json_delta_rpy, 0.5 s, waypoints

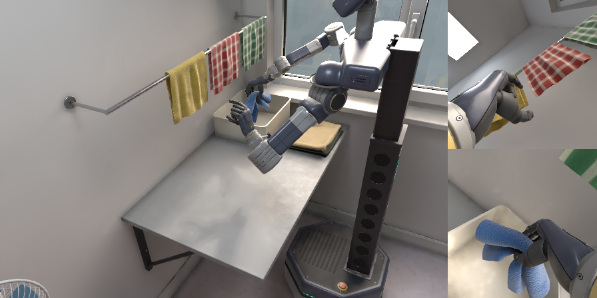R 580 -211 957, 15 9 -98, 97 17 17, 23, tips 16 26 125, 21 64 126, 4 64 125, -13 59 121, -28 60 109. L 509 152 1081, 98 -14 15, 17 12 -98, 39, tips 14 -9 124, 15 -84 125, 6 -44 74, -10 -40 66, -21 -39 59. Base. Camera -204 1336 1808, 45 -70 -56, -86 -50 -7

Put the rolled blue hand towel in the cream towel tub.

{"right": {"position": {"x": 53.2, "y": -2.0, "z": -62.3}, "rotation": {"roll": -1.4, "pitch": -1.6, "yaw": 1.4}, "grip": 0.08, "thumb": {"thumb_x": -0.7, "thumb_y": 3.9, "thumb_z": -1.3}, "index": {"index_x": 0.0, "index_y": -1.7, "index_z": -0.5}, "middle": {"middle_x": 0.0, "middle_y": -1.0, "middle_z": 0.0}, "ring": {"ring_x": 0.0, "ring_y": -2.0, "ring_z": 0.0}, "little": {"little_x": 0.0, "little_y": -1.0, "little_z": 0.0}}, "left": {"position": {"x": -0.2, "y": -0.1, "z": 0.1}, "rotation": {"roll": -0.1, "pitch": 0.0, "yaw": 0.0}, "thumb": {"thumb_x": 0.1, "thumb_y": 0.2, "thumb_z": 0.0}, "index": {"index_x": 0.0, "index_y": 0.1, "index_z": -0.1}, "middle": {"middle_x": 0.0, "middle_y": 0.1, "middle_z": -0.1}, "ring": {"ring_x": -0.3, "ring_y": -0.2, "ring_z": -0.7}, "little": {"little_x": 0.2, "little_y": 0.0, "little_z": 0.1}}, "base": {"forward": -0.1, "left": 0.1, "turn_left": 0.0}}
